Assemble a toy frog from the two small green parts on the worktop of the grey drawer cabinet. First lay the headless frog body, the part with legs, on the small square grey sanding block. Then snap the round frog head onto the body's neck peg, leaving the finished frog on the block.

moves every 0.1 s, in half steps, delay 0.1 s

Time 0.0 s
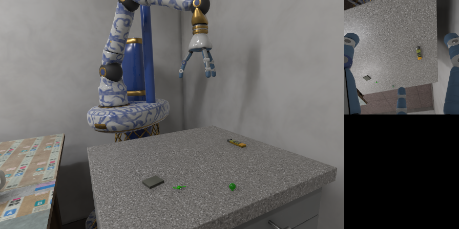C511 R531500452501600500594499466143t500418647i571541647m429541647e459417487

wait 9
R499500498
R495506486500506500500t500506500i495497500m505497500
R491516471500512500500t500512500i490494500m510494500
R486528446498520499500t500511500i490494500m510494500
R481538426498528499500t500509499i491495499m509495499
R476544413499534498500t500506500i491495500m509495500
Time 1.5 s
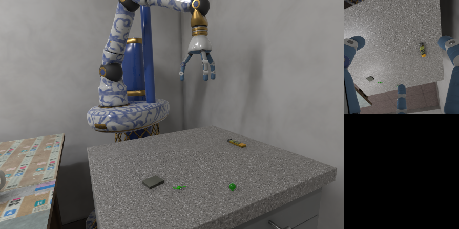C511 R529502448501600500592499461130t500427647i563536647m437536647e460418484

R475548408499536498500t500505500i490495500m510495500
R475548408498536499500t500506500i490494500m510494500
R475548408496536499500t500507500i490494500m510494500
R476548406497538497500t500508500i490494500m510494500
R475548408499536498500t500508500i490494498m510494498
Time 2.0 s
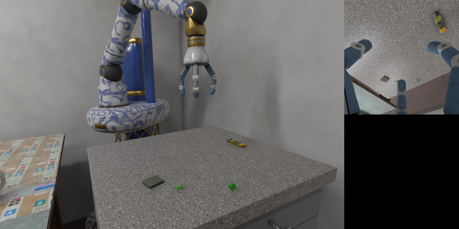C511 R523514424501600499575498434101t500438647i549528647m452528647e464424473

R474548406497536497500t500508500i490494494m510494494
R475548408497536497500t500508500i490494490m510494490
R475546410497536497500t500508500i489494488m511494488
R475548408499536498500t500511495i490494492m510494492
R476548406497536497500t500512491i490494496m510495496
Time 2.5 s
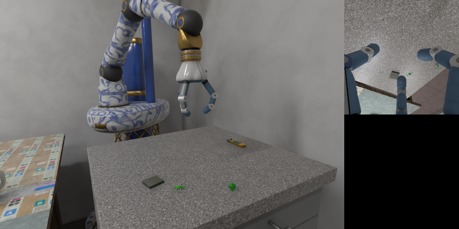C511 R516529397503600497545496411063t500452647i530517637m470517637e468436459

R476548406497536497500t500512488i492495498m508495498
R477548409497536497500t500512490i495497499m505497499
R475548408497536497500t500509495
R477546411497536497500t500507498
R480544416497532497500t500505500
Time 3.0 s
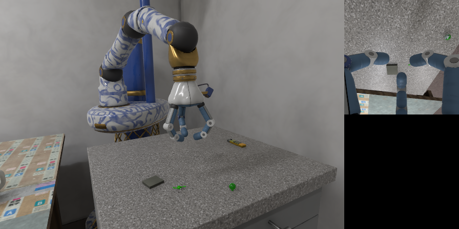C511 R510540374503600495517495402035t500470633i520511632m480512632e469456443

R484534438499524498500t500505500
R490520460499516498500
R497508481
R500502494498502499500
hold
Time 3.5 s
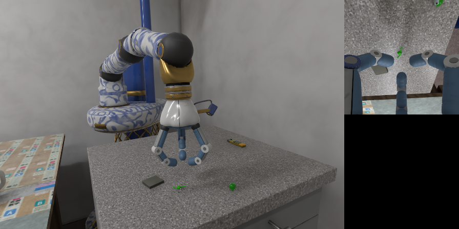C511 R505549357503600494493494400029t500478633i520511632m480511632e467476433

hold
R499506498
R499514498
R495526496
R493536494498500499500
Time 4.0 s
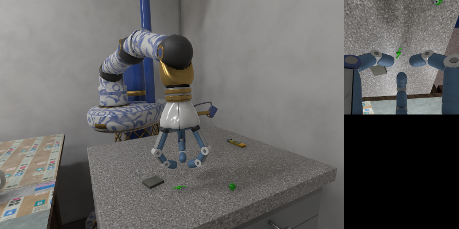C511 R505551357504600493493493400029t500478633i520511632m480511632e467477433

R493542494
R493540494499500498500
R495530495
R497518497498502499500
R499508498
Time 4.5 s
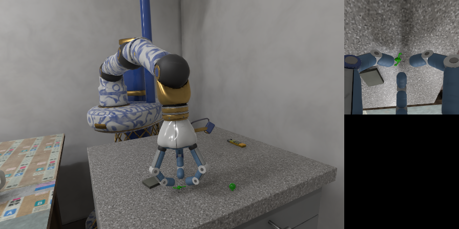C511 R504560355505600492493493401029t500478633i520511632m480511632e466482432

hold
hold
hold
hold
R503504503
R505506505
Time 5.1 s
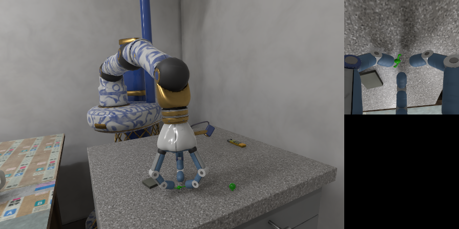C511 R504562355504600491492492401029t500478633i520511632m480511632e466482432

R505506505
R503506503
R502506501
R500506500
R500504500
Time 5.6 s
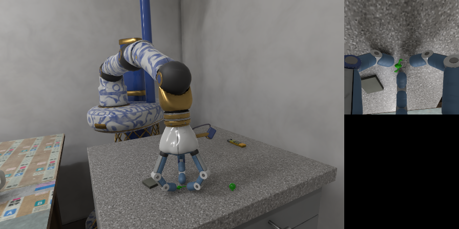C511 R505564356504600491492492401029t500478633i520511632m480511632e467483432

R500504500
R500504500
R500506500
hold
R500500500
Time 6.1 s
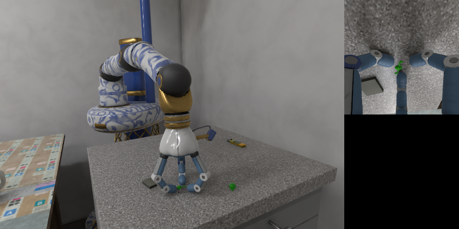C511 R505565356504600491492492401029t500478632i520511632m480511632e467483432

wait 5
Rt500501500i498499500m502499500
R498500499t500503500i496498500m504498500
Rt500504500i496498500m504498500
Rt500504500i496498500m504498500
Rt500503500i496498500m504497500
Rt500503500i496498500m504497500
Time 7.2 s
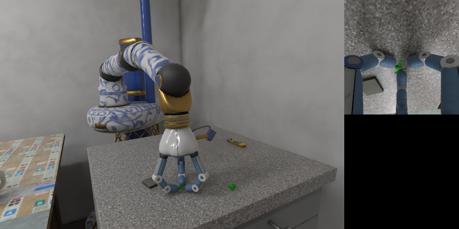C511 R504565356504600492492492401020t500482632i516509632m484509632e467483432

Rt500503500i496498500m504497500
Rt500504500i496497500m504498500
Rt500504500i496497500m504498500
Rt500504500i496497500m504498500
Rt500499500i496498500m500500499
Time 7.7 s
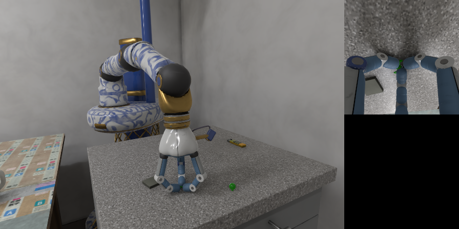C511 R504565356504600491492492401009t500487633i510505633m490506633e467483432

Ri495498500m499499499
Rt500502499i499500499m502498499
Ri500500499m503498499
R500502500
hold
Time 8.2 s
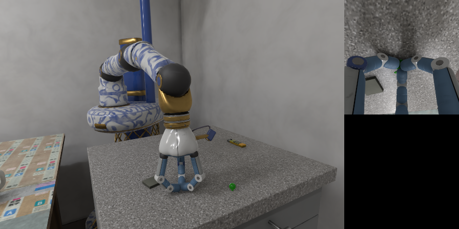C511 R504564356504600491492492401005t500487633i506504632m491506633e467483432

Rm502497498
hold
R500500500
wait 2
R500496500
R500492500
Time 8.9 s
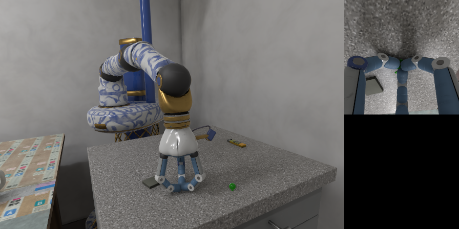C511 R504564356504600491492492401005t500488633i506504632m491507633e467483432

R500486500
R500480500
R495476503502510501500
R490474506504522499500
R483468510505542497500
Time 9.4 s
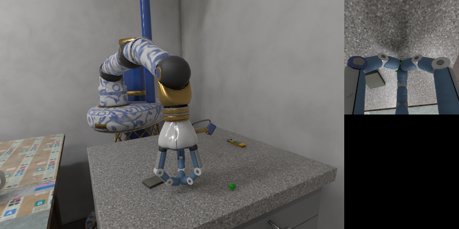C511 R504560356504600492487493401005t500488633i506504632m491507633e467481433

R473464515505560497500
R468470520506574500500
R466480520508580500500
R464488519508582500500
R464490519506582500500
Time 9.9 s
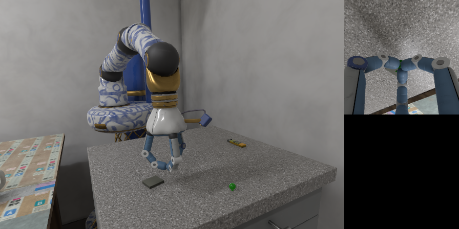C511 R496553360502600496433499426005t500488633i506504632m491506633e466469435

R466492520506578502500
R470492519505572504500
R478494513503554503500
R485496508501534502500
R493498504502516501500
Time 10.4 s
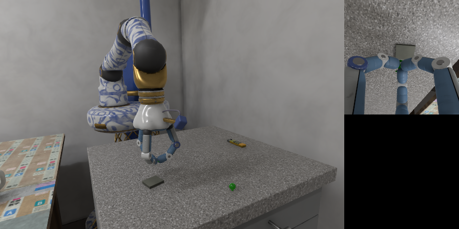C511 R489551365500600500402500478005t500488633i506504632m491506633e467462438

hold
hold
R498512499
R498524499
R500538500500498500500
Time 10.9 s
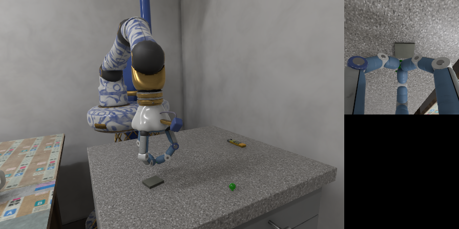C511 R488553365500600501402500482005t500488633i506504632m491506633e467462438

R500544500500496500500
R500538500
R500526500
R499514502
R500508500
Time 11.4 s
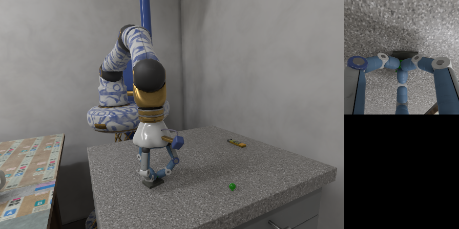C511 R488562365500600501402500481005t500488633i506504632m491506633e467467436

R500504500
hold
R500502500
hold
hold
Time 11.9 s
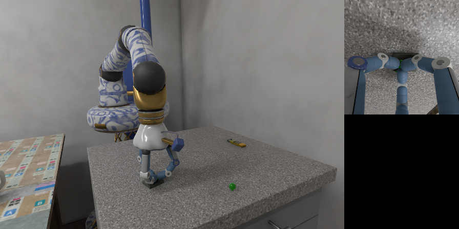C511 R488563365500600501402500481005t500488633i506504632m491506633e467467436

R500500500m501497499
Rt500501500m500499500
R498498499t500499500m499500500
Rt500498500i501501500m499501500
R499498502t500497500i502501500m498501500
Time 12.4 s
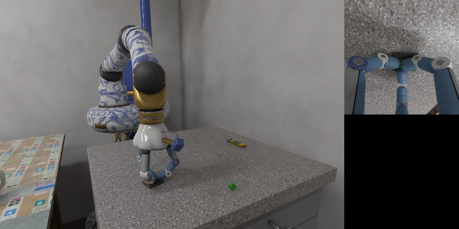C511 R488563365500600501402500481006t500487633i506504632m490507633e467467436

R499496502t500496500i507504500m496502500
R500488500t500496500i508505501m495502500
R501482498498498499500
R507482498496486499500
R515484498496472499500i502501500
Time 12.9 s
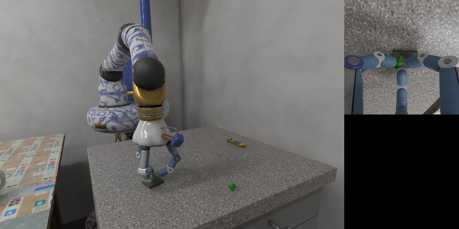C511 R488560365500600500402500479019t500482633i514508633m485509633e467466437

R529478493492450500500
R540474490488430499500
R547478488487418501500
R547486486485414502500
R549492487484412504500
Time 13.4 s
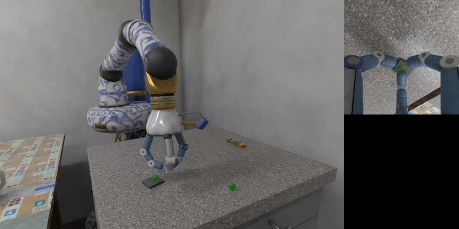C511 R498555362503600491429496429020t500482633i516509633m485509633e468463438

R549494488484412506500
R549496488481412507500
R549496487481412509500
R549496487480414511500
R549498487479414515500
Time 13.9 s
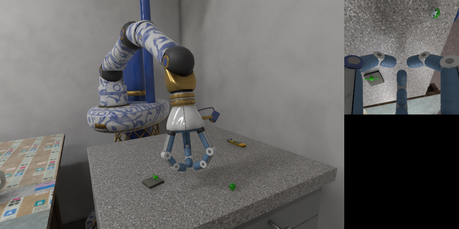C511 R511553358508597479503478402021t500482633i516509633m485509633e469464439

R549498488479416517500
R549496488478416519500
R549496488478416521500
R549496487475416522500
R547496486475420524500
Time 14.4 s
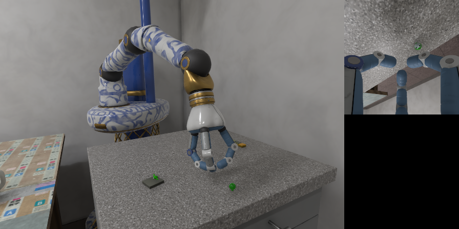C511 R524552355512594467573469440021t500482633i516509633m485509633e472468439

R542498489477428523500
R534498491483446518500
R522498494488464513500
R511498497494482507500
hold
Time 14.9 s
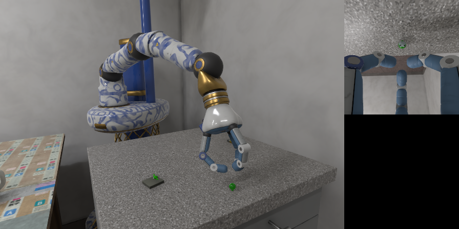C511 R533552352515590459597478489021t500482633i516509633m485509633e475473439

hold
R498510501500502500500
R498522501500504500500
R499536502500506500500
R499542502500506500500
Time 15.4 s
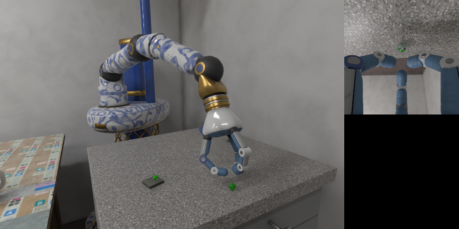C511 R533555352515590459597478488021t500482633i516509633m485509633e475474439

R499536502
R498526499
R498516499
R498510499
R500504500
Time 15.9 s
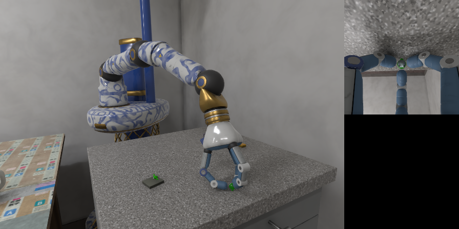C511 R533563352514590458597478486021t500482633i516509633m485509633e476480439

hold
R500500500
hold
Rt500504500i498498500m503498500
Rt500506500i496497500m505497500
hold
Rt500505500i495498500m505497500
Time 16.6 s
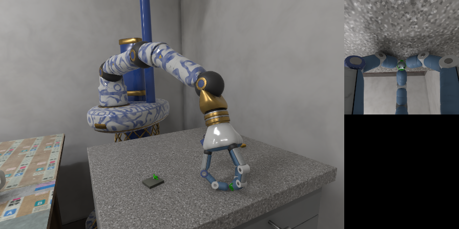C511 R533563352514590458597478486017t500484633i515508633m486508633e476480439

Rt500501499i499500499m502499499
Rt500501498i498499498m503498497
hold
hold
Rm502499498
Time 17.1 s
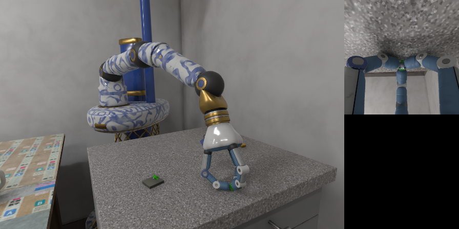C511 R533563352514590458597478486011t500487633i512507632m489507633e476480439

hold
hold
R500496500
R500490500
R499484502
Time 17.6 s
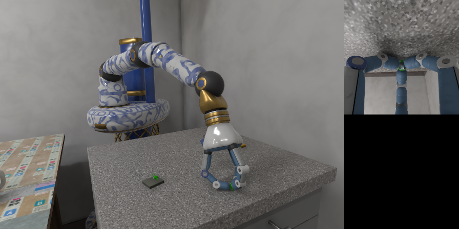C511 R533563352514590458597478486011t500487632i512507632m489507632e476480439

R498480501501502498500
R489480503505508495500
R476478504510514492500
R456476509520528489500
R439474512529540483500
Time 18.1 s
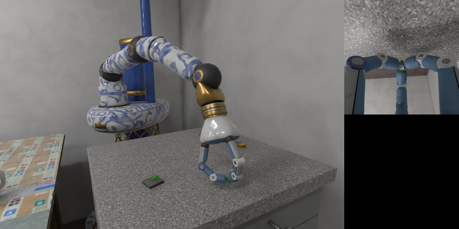C511 R531559353514590460595477482011t500487632i512507632m489507632e474475438

R425480517536550481500
R417490517538554483500e453470483
R416496519539556486500e457482482
R416498519541558488500
R414500518542560491500
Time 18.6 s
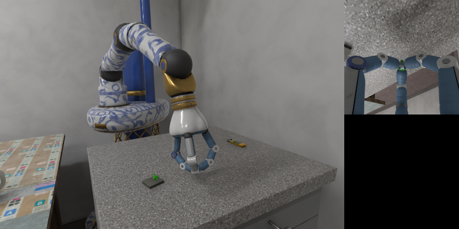C511 R512554357516597483572476434011t500487632i512507632m489507632e463465434

R415502516541558495500
R421508516540554498500
R427514515537550502500
R445516512529538502500
R462512508518526503500
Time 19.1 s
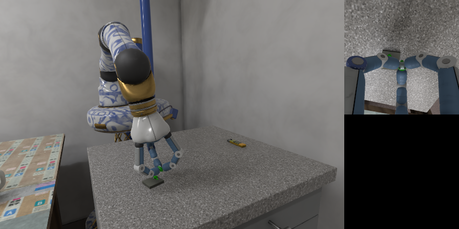C511 R490556362519598509528503404011t500487632i512507632m489507632e451468429

R482508503510512503500
hold
R500500500
hold
R499500502498496499500
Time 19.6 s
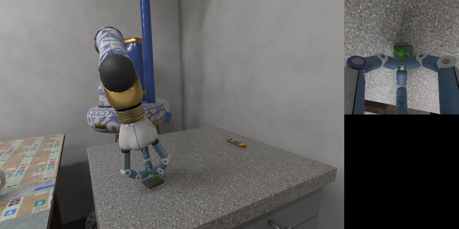C511 R485558363519597515517512402011t500487632i512507632m489507632e449471427

R500508500492480492500
R498514499485464486500
R498516499483462485500
R499514502487468488500
R501510502493482494500
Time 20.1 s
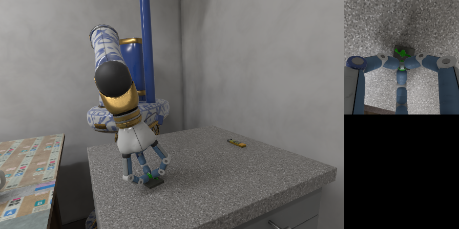C511 R485560363524597511537502407011t500487632i512507632m489507632e446468427

R502504501
hold
hold
hold
Rt500501500i499499499m501499500
Rt500501500i499500500m501500500
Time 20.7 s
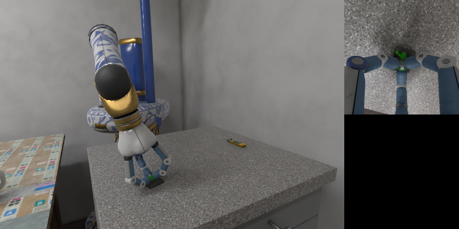C511 R486562363525596510544498410011t500487632i512507632m489507632e445468427

Rt500499500i501501500m499501500
Rt500498500i502501500m498501500
Rt500497500i502501500
Rt500497500i503502500m497501500
Rt500492500i507504500m493504500
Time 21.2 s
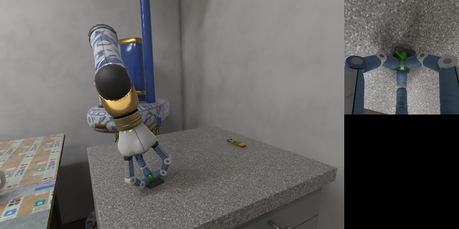C511 R486562363525596510544498410015t500485633i514508632m487508633e445468427

Rt500487500i511507500m488507500
Rt500488500i510506500m489506500
hold
Rt500497500
hold
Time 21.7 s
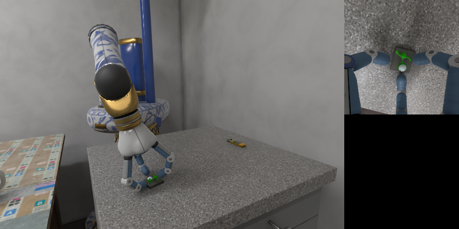C511 R486562363525596510544498410041t500471633i525514633m476514633e445468427

hold
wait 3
R499496502
R499492502
R500490500498498499500
R501488498498494499500
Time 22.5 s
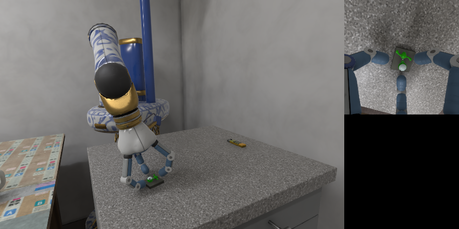C511 R486561364525596510544498410045t500470633i526515633m474515633e445467427

R501488498493480502500
R502490499486458505500
R505494497481438507500
R505498495481426509500
R507500496481422509500
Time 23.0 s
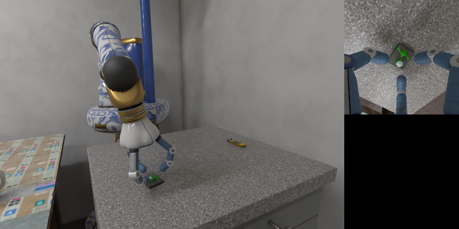C511 R486559363520598508568492427045t500470633i526515633m474515633e446465428

R507500498483420510500
R507500498486420513500
R507502496488420513500
R505502495491428512500
R505500497493444511500
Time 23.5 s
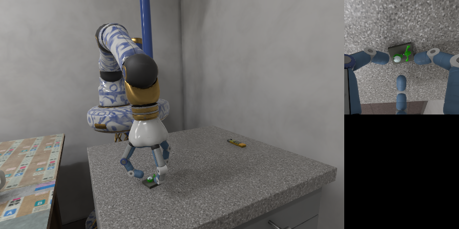C511 R488559362506600502600494493045t500470633i526515633m474515633e450467429

R502498499496466507500
hold
hold
hold
R502504501500496500500
R504508501500492500500
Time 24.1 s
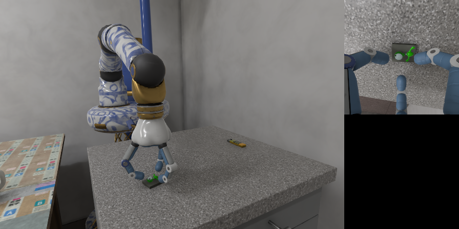C511 R488559361500600500598500521045t500470633i526515633m474515633e452468429

R504512501
R502512501500498500500
R500512500
R500508500
R500504500
